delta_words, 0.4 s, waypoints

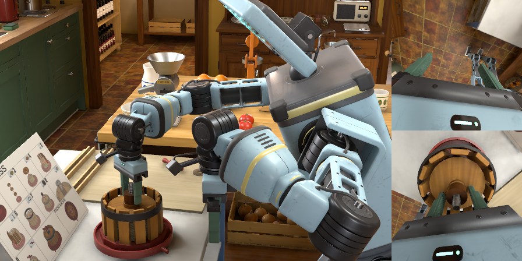R -187 803 1537, 0 100 -1, -60 0 80, 56. L 38 634 1096, 1 100 0, 6 0 100, 110. Base. Camera 944, 0 37 93, 100 0 0

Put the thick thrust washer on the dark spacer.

R right 2 up 40 away 4 cw 1 open 16 L right 0 B500500500
